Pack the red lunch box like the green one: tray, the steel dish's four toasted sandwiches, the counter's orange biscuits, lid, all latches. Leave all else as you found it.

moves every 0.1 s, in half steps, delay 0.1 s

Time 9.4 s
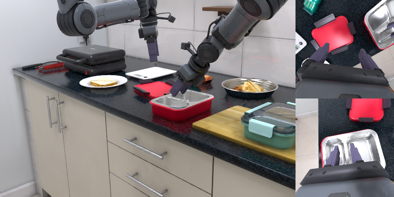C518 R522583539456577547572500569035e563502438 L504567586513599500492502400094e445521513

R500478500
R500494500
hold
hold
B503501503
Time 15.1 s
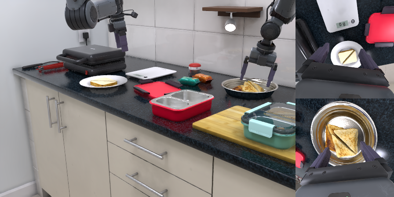C518 R603594582482597515590522464094e604491508 L467567647512599505529502404094e440521557

R498532502494512504500
R496536500498504500500
R496534500500500500490
R498520502500500500500
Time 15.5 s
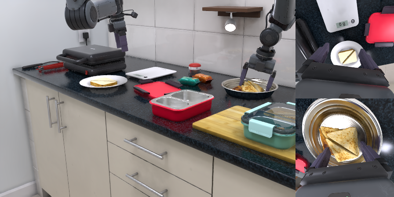C518 R602602582480597513588524458094e599494514 L467567647512599505529502404094e440521557

hold
hold
hold
hold
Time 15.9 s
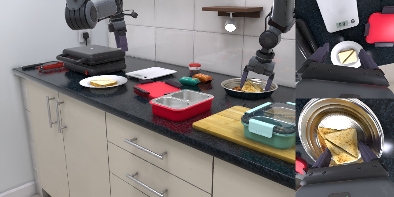C518 R603603582480597512588523458084e599494514 L467567647512599505529502404094e440521557

R500500500500500500491
hold
R500500502500500500491
hold
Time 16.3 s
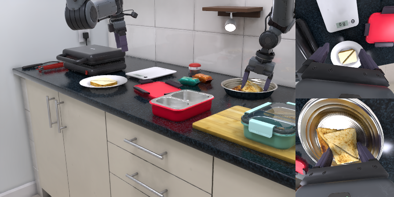C518 R602602582480597512588523458068e599494514 L467567647512599505529502404094e440521557

hold
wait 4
R500500498
hold
hold
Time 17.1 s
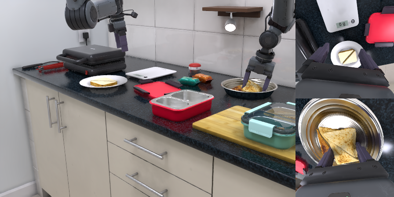C518 R603602582480597512588523458068e599494514 L467567647512599505529502404094e440521557

hold
R500486498
R500470498
R502452500
R496442498502498500500
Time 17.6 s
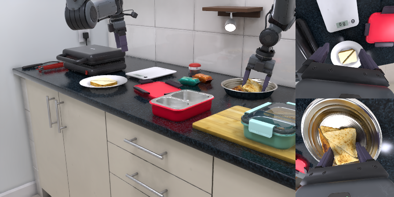C518 R603598582481597512588523458068e602492511 L467567647512599505529502404094e440521557

R481450491502490498500
R462466479502480498500
R438482468506470494500
R421492459507462491500e504506446
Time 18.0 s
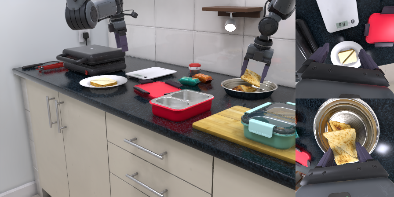C518 R597588579481597512592522468068e606490502 L467567647512599505529502404094e440521557

R411498452507458491500
R411498454509456491500
R413498454509456491500
R411500454509456491500
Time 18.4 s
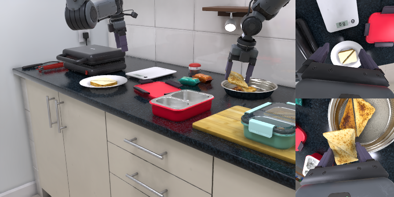C518 R575588567485598514599515505068e606491492 L467567647512599505529501404094e440521557

R411498454509456491500
R411498456510458493500
R411498456512458495500
R411498456512456497500
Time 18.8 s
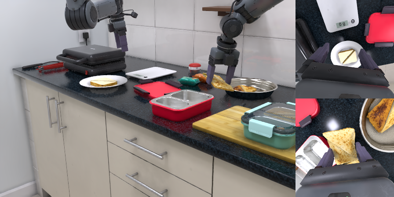C518 R558587559486598516594508534068e605492487 L467567647512599505529502404094e440521557

R411502454512456497500
R413506456512458499500
R425506463510466499500
R446504474508474499500
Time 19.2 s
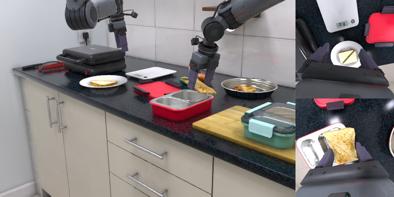C518 R539588549482596519578502562068e603495483 L467567647512599505529502404094e440521557

R471502486
R492500497502496502500
hold
R502500500500500500500
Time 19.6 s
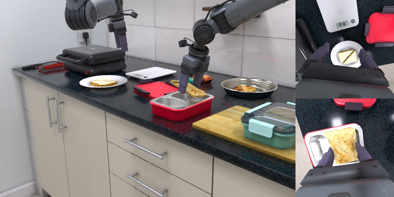C518 R533588546480596521572500569068e602495483 L467567647512599505529502404094e440521557

hold
R500502500
R500512502500498500500
R500522504
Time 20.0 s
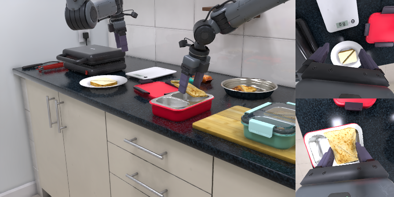C518 R533590547480596520572500570068e602496483 L467567647512599505529502404094e440521557

R502526504
R502526500
R504526496
R506526496
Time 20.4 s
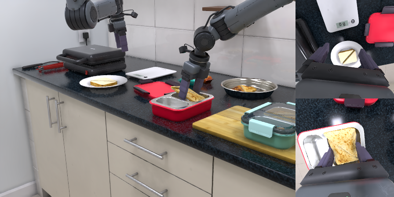C518 R534596547480596520572500570068e600497483 L467567647512599505529502404094e440521557

R504524498498500496500
R500520500494500494500
R498512500489500491500
R502506500487500487506
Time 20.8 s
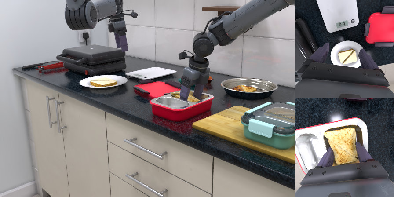C518 R534600546484597516572500570068e598500486 L467567647512599505529502404094e440521557

R502502500491500491500
hold
hold
hold
